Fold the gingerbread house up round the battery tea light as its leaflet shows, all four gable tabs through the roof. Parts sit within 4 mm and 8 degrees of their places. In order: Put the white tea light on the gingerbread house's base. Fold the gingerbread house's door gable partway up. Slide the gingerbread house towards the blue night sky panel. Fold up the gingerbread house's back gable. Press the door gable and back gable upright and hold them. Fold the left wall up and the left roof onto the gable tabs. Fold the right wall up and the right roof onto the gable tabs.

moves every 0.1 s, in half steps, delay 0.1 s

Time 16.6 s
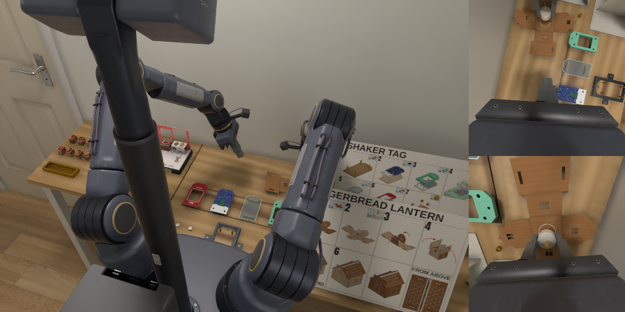C543 R561737466500600500517500599035e553624409 L507707471543590493483500402000e431608436

R502524498 L541506493500500498500
L522502497
hold
L500498498
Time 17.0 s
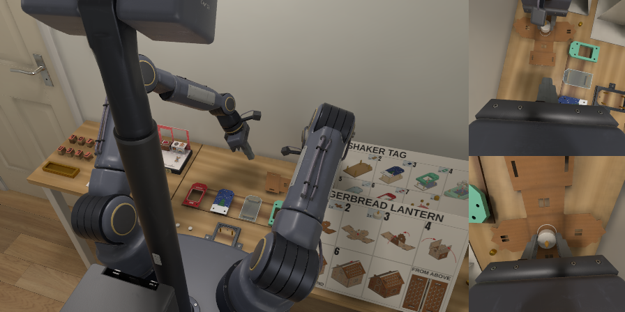C543 R562740466500600500517500599035e553627410 L513708470543590492483500402000e436609437

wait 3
L496498499
R498500498 L496500499
hold
hold
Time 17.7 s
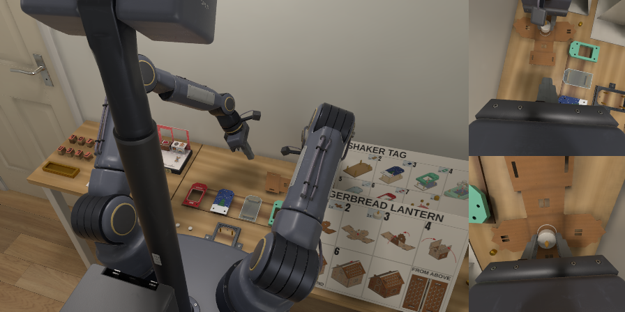C543 R561740466500600500517500599035e553627410 L512708470543590492483500402000e435609437

hold
R494502501
R490508502
R492508501500502500500
R498506500
